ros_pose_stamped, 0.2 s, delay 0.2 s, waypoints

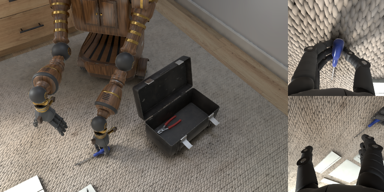R 669 -126 224, 0 0 -100, 0 100 0, 126, tips 0 -75 145, 23 74 147, 0 74 147, -23 74 147. L 623 116 27, -1 0 -100, 70 72 0, 25, tips 0 26 146, 23 -15 147, 0 -17 147, -23 -14 147. Camera 1433 487 1416, -66 -13 -74, -20 98 1
right_pose: {position: {x: 0.6691, y: -0.1264, z: 0.2243}, orientation: {x: -0.001, y: 1.000, z: -0.001, w: 0.001}}
right_gripper: {position: 0.1261}
right_thumb: {thumb_x: 0.0000, thumb_y: -0.0753, thumb_z: 0.1451}
right_index: {index_x: 0.0230, index_y: 0.0736, index_z: 0.1467}
right_middle: {middle_x: 0.0000, middle_y: 0.0736, middle_z: 0.1467}
right_ring: {ring_x: -0.0230, ring_y: 0.0736, ring_z: 0.1467}
left_pose: {position: {x: 0.6232, y: 0.1155, z: 0.0275}, orientation: {x: -0.377, y: -0.926, z: 0.000, w: 0.003}}
left_gripper: {position: 0.0253}
left_thumb: {thumb_x: 0.0000, thumb_y: 0.0256, thumb_z: 0.1456}
left_index: {index_x: 0.0230, index_y: -0.0152, index_z: 0.1472}
left_middle: {middle_x: 0.0000, middle_y: -0.0174, middle_z: 0.1470}
left_ring: {ring_x: -0.0230, ring_y: -0.0144, ring_z: 0.1471}

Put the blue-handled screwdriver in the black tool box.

right_pose: {position: {x: 0.6692, y: -0.1265, z: 0.2241}, orientation: {x: 0.000, y: 1.000, z: 0.000, w: 0.000}}
left_pose: {position: {x: 0.6224, y: 0.1156, z: 0.0272}, orientation: {x: -0.373, y: -0.928, z: -0.004, w: 0.003}}
left_gripper: {position: 0.0076}
left_thumb: {thumb_x: 0.0000, thumb_y: 0.0105, thumb_z: 0.1400}
left_index: {index_x: 0.0230, index_y: -0.0079, index_z: 0.1445}
left_middle: {middle_x: 0.0000, middle_y: -0.0103, middle_z: 0.1443}
left_ring: {ring_x: -0.0230, ring_y: -0.0073, ring_z: 0.1443}
